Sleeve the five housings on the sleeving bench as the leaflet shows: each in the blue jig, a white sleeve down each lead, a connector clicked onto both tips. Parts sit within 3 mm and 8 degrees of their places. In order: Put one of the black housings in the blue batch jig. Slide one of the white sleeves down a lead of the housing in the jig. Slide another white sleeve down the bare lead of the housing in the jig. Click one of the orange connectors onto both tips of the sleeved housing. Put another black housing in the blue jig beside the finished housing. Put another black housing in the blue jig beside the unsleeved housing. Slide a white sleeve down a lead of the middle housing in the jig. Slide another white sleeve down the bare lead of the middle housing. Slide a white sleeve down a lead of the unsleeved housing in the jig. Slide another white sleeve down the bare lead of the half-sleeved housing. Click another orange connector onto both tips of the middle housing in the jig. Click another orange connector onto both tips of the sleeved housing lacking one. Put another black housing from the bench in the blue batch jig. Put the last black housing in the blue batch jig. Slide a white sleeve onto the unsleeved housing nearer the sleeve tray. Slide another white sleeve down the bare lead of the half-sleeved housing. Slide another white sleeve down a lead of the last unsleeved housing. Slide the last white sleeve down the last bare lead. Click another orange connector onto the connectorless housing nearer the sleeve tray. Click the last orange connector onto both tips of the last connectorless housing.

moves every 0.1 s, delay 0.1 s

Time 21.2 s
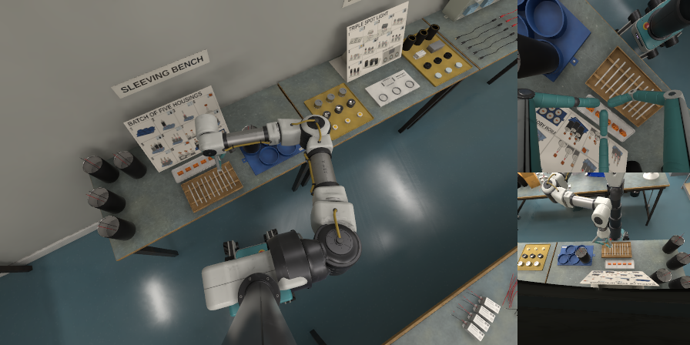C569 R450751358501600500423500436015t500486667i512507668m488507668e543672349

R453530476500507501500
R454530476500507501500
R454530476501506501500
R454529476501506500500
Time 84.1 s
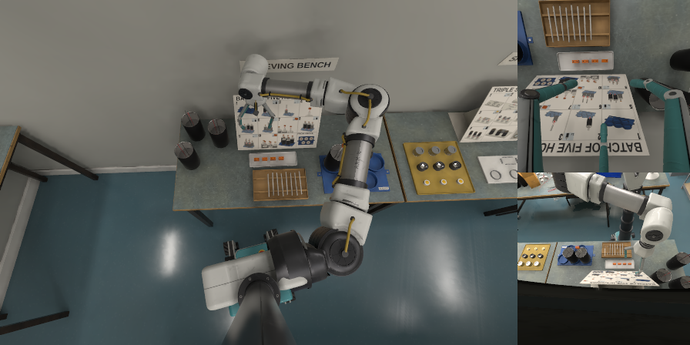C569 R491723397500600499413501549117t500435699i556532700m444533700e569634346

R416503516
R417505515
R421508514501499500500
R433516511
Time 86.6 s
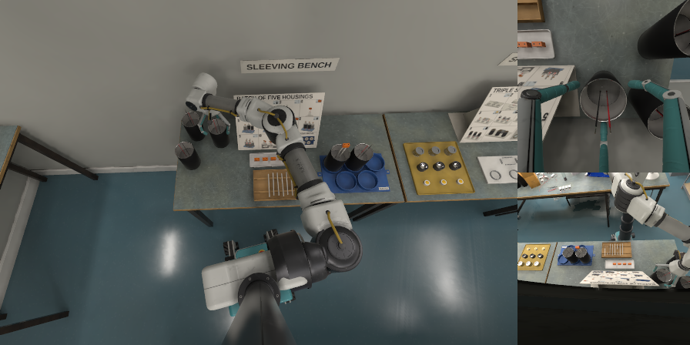C569 R446754406500600499413500549107t500441699i552530700m448530700e513658347

Rt500500501i499500500m501500500
Rt500496500i504502500m496502500
Rt500504500i497499500m500500499
Rt500504500i496498500m500500499
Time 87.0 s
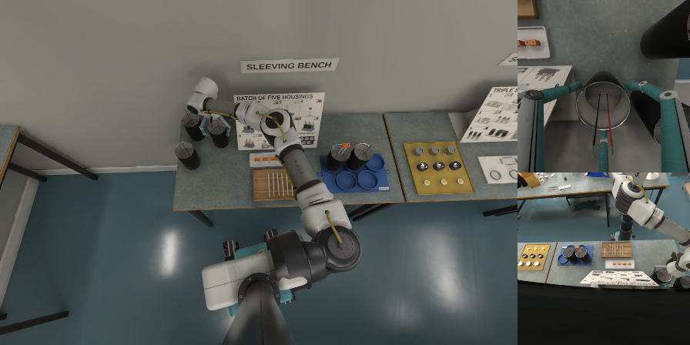C569 R446758406500600500413500549099t500444700i548528700m452528700e513660346

Rt500505500i496498500m499500500
Rt500505500i496497500
Rt500505500
Rt500499500i496497500
R500499499t500505499i494496499m507496500
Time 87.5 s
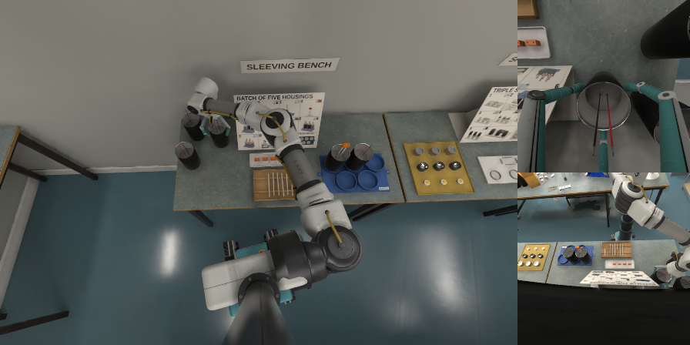C569 R446758406500600500413500549090t500451700i542525700m451528699e513660347

Rt500514498i484490498m518490499
Rt500522497i474485495m527485497
Rt500522496i473483494m524486496
Rt500521497
hold
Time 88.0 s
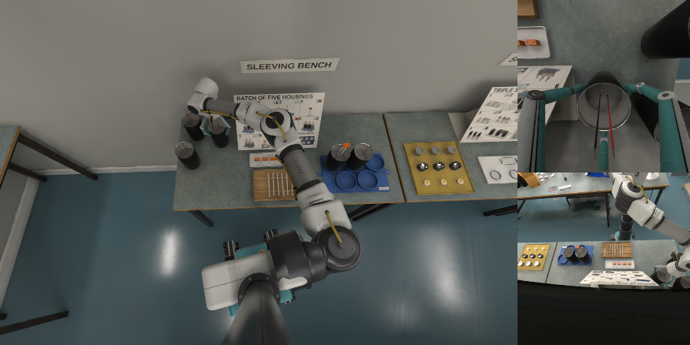C569 R447758406500600500413500549083t500453699i541524699m457525699e513660347

hold
R499495499
R499489498
R500476498
R501462495
R503447488e521467507
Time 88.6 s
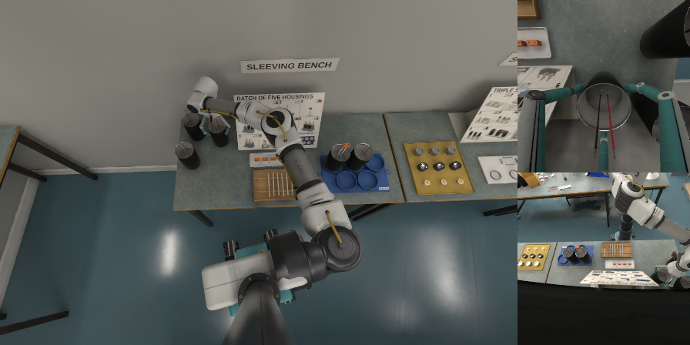C569 R447756406500600500413500548083t500454699i540524699m457525700e514659347

R505440479e528460508
R508441470e533459507
R510449464e534464505
R509462468e526474503
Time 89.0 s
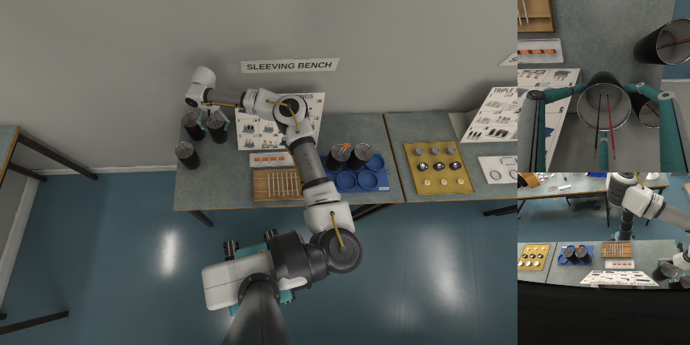C569 R448738401500600501413500549083t500454699i540524699m457525700e523646350

R507474475e518481501
R503486485
Ri474482494m524485496
hold
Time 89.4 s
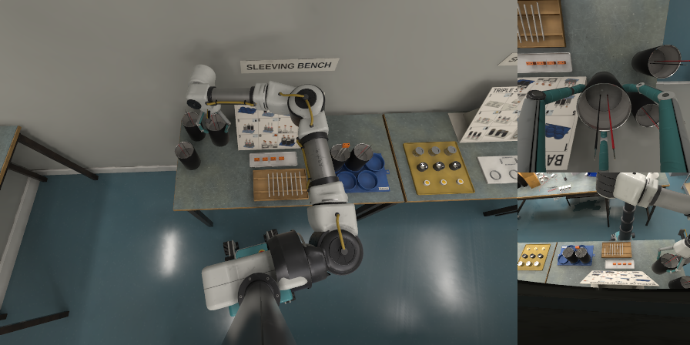C569 R450728392500600500413500549083t500454699i540524699m457525700e531638350

R499498498
hold
hold
B498497498
B492490491
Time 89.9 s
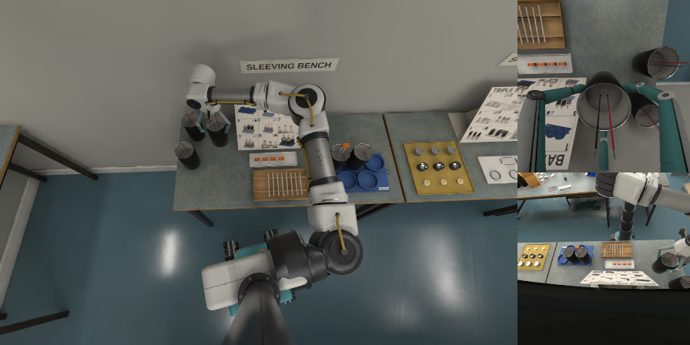C569 R451728392500600500413500549083t500454699i541524699m457525700e531638350

B484479481
B475467471
B468458463
B463453457
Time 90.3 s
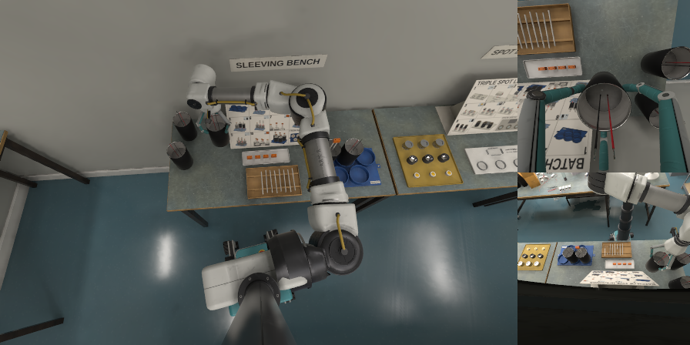C569 R454728392501600500413501548083t500454699i541524699m457525700e537638351

B460451455
B460453455
B463457458
B468462463
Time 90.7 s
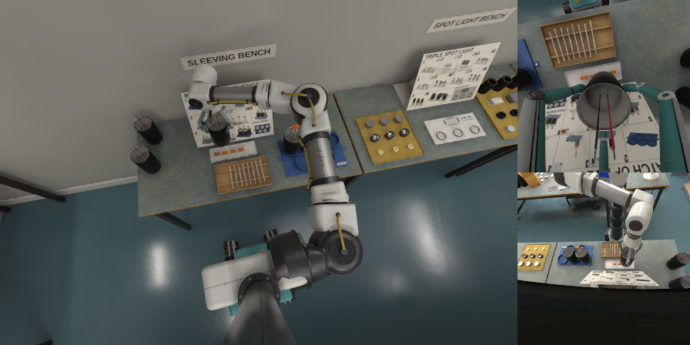C569 R451728392500600500413500549083t500453699i541524699m457525700e532638350

B475470471
Ri474481494 B483480481
B492491491
hold
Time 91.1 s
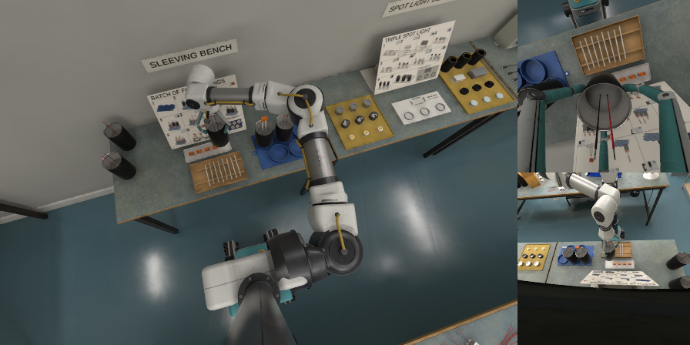C569 R448728392499600500413500549083t500453699i541524699m457525700e526638350

hold
hold
hold
hold
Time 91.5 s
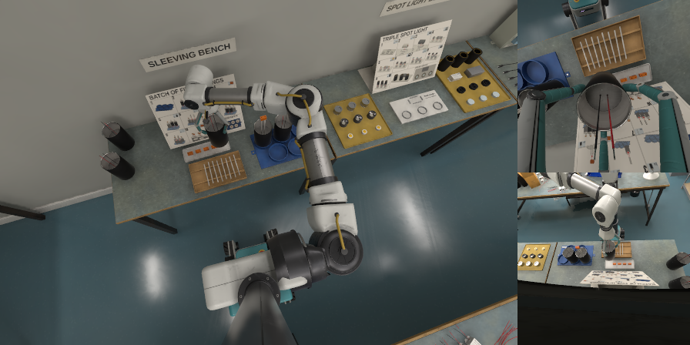C569 R449728391501600500413501548083t500453699i541524699m457525700e529638350

hold
hold
hold
hold
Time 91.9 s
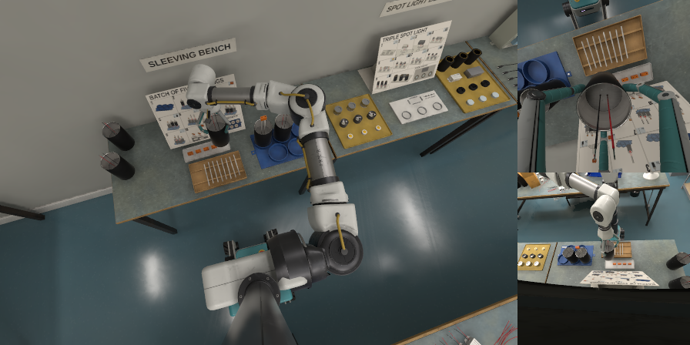C569 R451728392500600500413500549083t500453699i541524699m457525700e531638350

R503491499
R508483501500499500500
R516468503
R524454505500498500500
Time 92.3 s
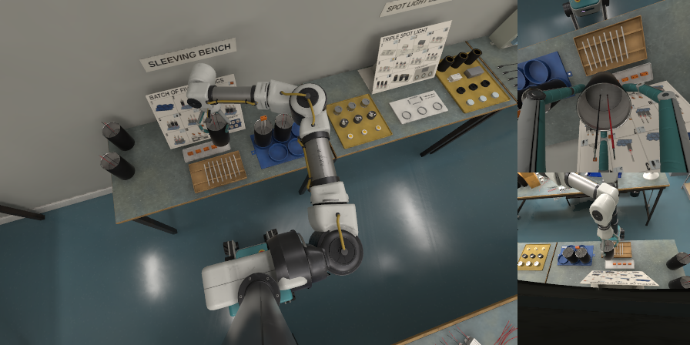C569 R452726392500600500412500548083t500453699i541524699m457525700e533637350

R532439508500497500500e528471496
R538431509500496500500e530467494
R544431511500496500500e534468492
R549439512500496499500e535475492
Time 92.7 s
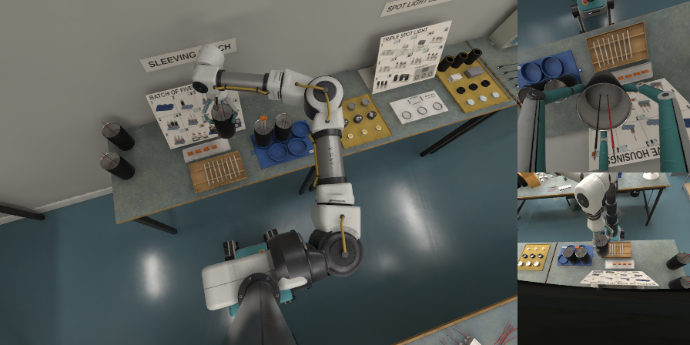C569 R461709395500600500411500546083t500453699i541524699m457525700e542628349

R558453515500496499500e541484492
R566468518500496499500e545492492
R575482520e550498491
R580491521500497500500e551504491
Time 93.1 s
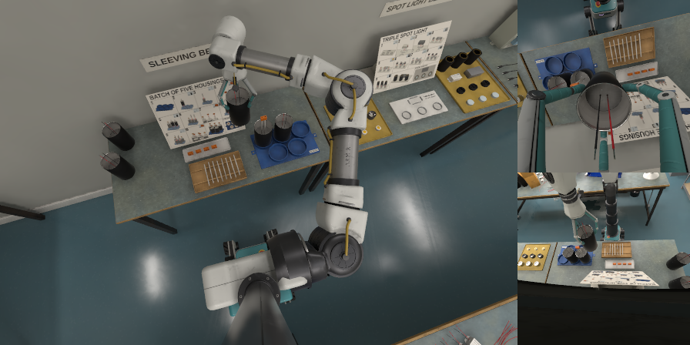C569 R480692400500600500409500541083t500453699i541524699m457525700e556621346

R582496521500496500500e550508490
R583498522500496499500e547510488
R583498522500496499500e542511488
R583498522500496499500e538509487
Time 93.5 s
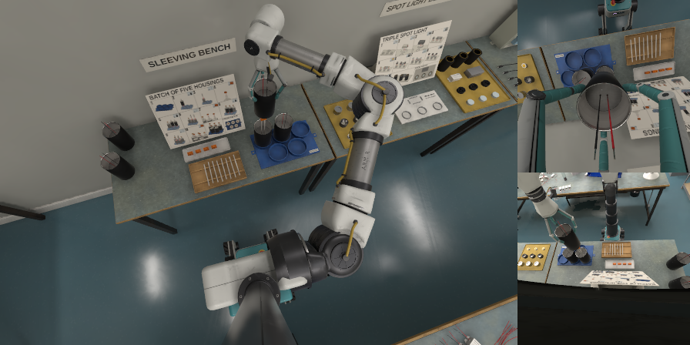C569 R507690408499600500407499537083t500453699i541524699m457525700e573623342

R582498521500496499500e534510487
R580500520500496499500e529509488
R571509518500497500500e524512490
R560522515500497500500
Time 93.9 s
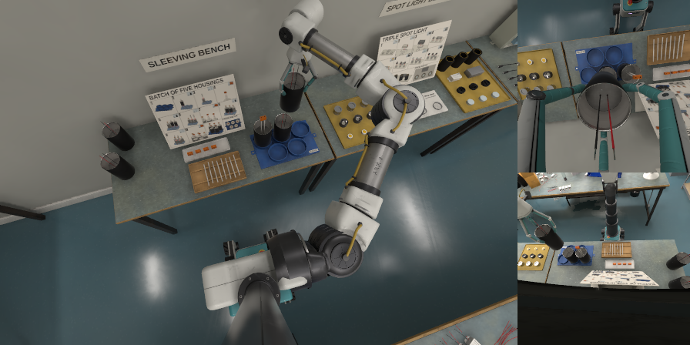C569 R535691415500600500406500533083t500453699i541524699m457525700e585626338

R542540510500496499500
R526557506501496499500
R512571502501496499500e507532503
R504579500501496500500e504532503
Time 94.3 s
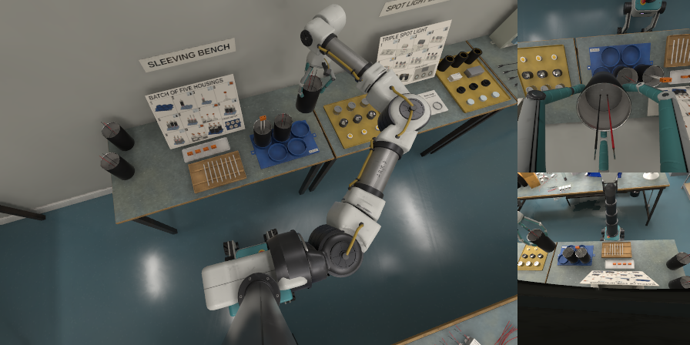C569 R552702420500600499404500529083t500453699i541524699m457525700e590632336

R500582498500496500500e498533506
R499581497500497500500e496534506
R499571498501497500500e494531506
R499559498501498500500
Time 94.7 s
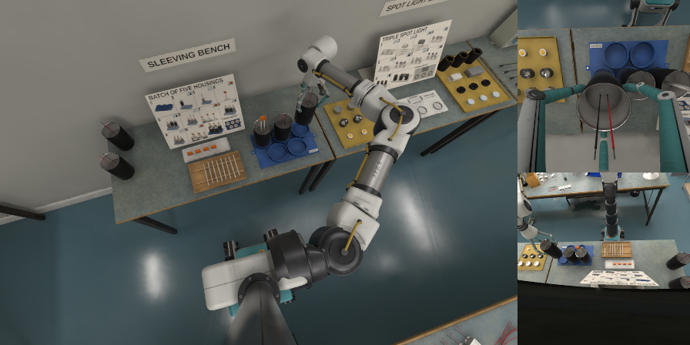C569 R553730420500600499403500524083t500453699i541524699m457525700e591643337

R499540498
R499524497
R499510498
hold
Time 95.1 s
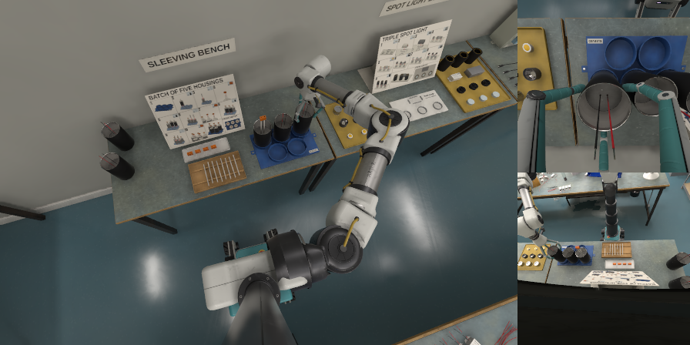C569 R553747420500600499403500523083t500453699i541524699m457525700e589650338

hold
hold
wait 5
Rt501520498m523485495
hold
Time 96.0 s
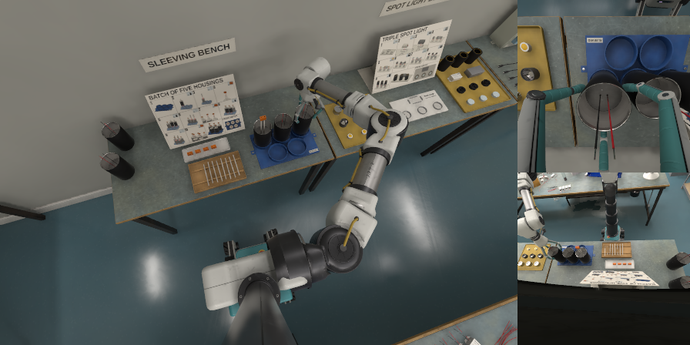C569 R553748420500600500403500523083t500453699i541524699m457525700e590651338

R500497498
hold
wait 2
R499501498
R500506498
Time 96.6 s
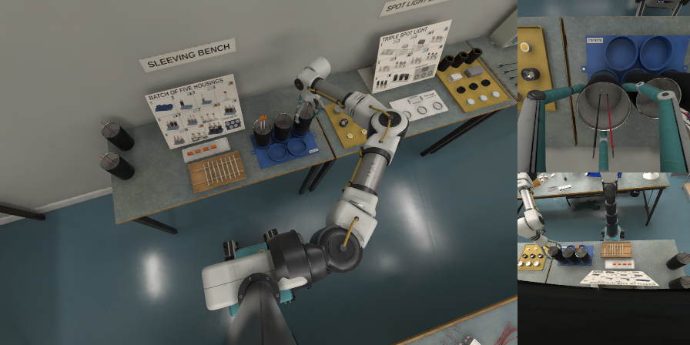C569 R553748420500600500403500523083t500453699i541523699m457524699e590650338

R500514498
R500519498
R499517498
R499512498
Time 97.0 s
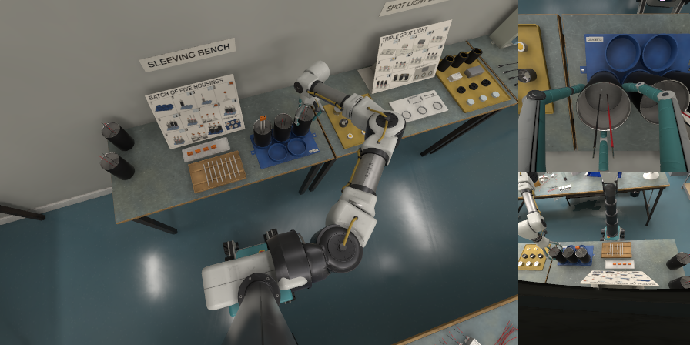C569 R553754420500600500403500523083t500453699i541523699m457524699e589653339

R499505498
hold
hold
Rt501521497m521486496
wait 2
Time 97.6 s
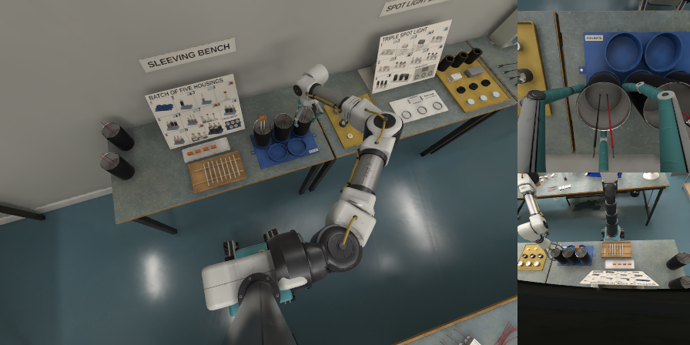C569 R553757420500600500403500523083t500452699i541523699m457524699e588655339

R499499498t501511499i486491498m511493498
Rt500500501i500500501m501500500
Rt500499500i501500500m499500500
Rt500499500i501500500m499500500
Rt500498499i501501499m499501500
Rt500498500i502501500m498501500
Rt500492500i507504500m493504500
Rt500491500i509505500m493504500
Rt500493500i506504500
